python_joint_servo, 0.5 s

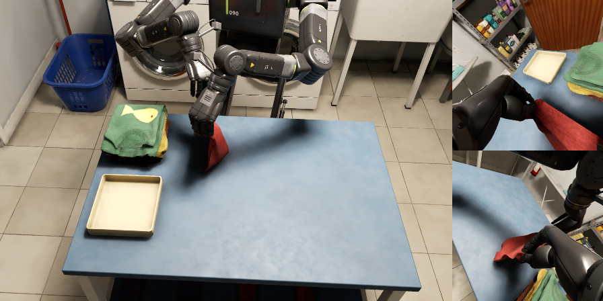R joints 67 25 -51 110 58 -88 22, 466 -23 188, 1 0 -100, 70 71 1, 0, tips 16 39 126, 21 55 127, 6 53 126, -13 47 121, -28 49 109. L joints 79 14 -59 72 51 -78 35, 626 15 187, -3 -8 -100, -96 28 1, 0, tips 20 -37 124, 22 -54 127, 3 -46 124, -13 -47 121, -27 -49 109. Torso joints 286. Base. Camera 1453 332 1034, -66 -19 -73, -29 96 2
right.servo_j([1.168, 0.436, -0.883, 1.920, 1.021, -1.543, 0.389])
right.gripper.move(0.000)
right.move_thumb(0.016, 0.039, 0.126)
right.move_index(0.021, 0.055, 0.127)
right.move_middle(0.006, 0.053, 0.126)
right.move_ring(-0.013, 0.047, 0.121)
right.move_little(-0.028, 0.049, 0.109)
left.servo_j([1.382, 0.240, -1.036, 1.261, 0.894, -1.356, 0.607])
left.gripper.move(0.000)
left.move_thumb(0.020, -0.037, 0.124)
left.move_index(0.022, -0.054, 0.127)
left.move_middle(0.003, -0.046, 0.124)
left.move_ring(-0.013, -0.047, 0.121)
left.move_little(-0.027, -0.049, 0.109)
torso.move(0.286)
base.move(0.000, 0.000, 0.000)

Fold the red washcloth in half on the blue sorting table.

right.servo_j([1.306, 0.349, -0.846, 1.867, 1.118, -1.650, 0.411])
right.move_thumb(0.022, 0.088, 0.094)
right.move_index(0.018, 0.025, 0.111)
right.move_middle(0.005, 0.037, 0.118)
right.move_ring(-0.013, 0.048, 0.121)
left.servo_j([1.473, 0.277, -0.971, 1.259, 0.974, -1.444, 0.526])
left.move_thumb(0.023, -0.083, 0.097)
left.move_index(0.018, -0.024, 0.111)
left.move_middle(0.006, -0.036, 0.118)
left.move_ring(-0.013, -0.047, 0.122)
left.move_little(-0.028, -0.049, 0.109)
